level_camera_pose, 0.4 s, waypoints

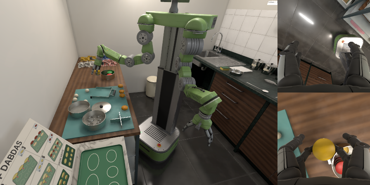R -434 590 1301, -37 93 1, 3 0 100, 102, tips 18 -59 147, 18 59 147, -18 30 148, -18 -30 148. L 361 625 527, 0 100 0, -74 0 68, 126, tips 18 74 147, 18 -74 147, -18 -74 147, -18 74 147. Base. Camera 708, 2 54 84, 100 -3 0
R392647575463593501503500600102t500500500i500500500m500500500r500500500 L590656382500600500426500568126t500500500i500500500m500500500r500500500 B500500500

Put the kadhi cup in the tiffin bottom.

R401646594464593494484500599102t500499500i500501500m500481495r500519495
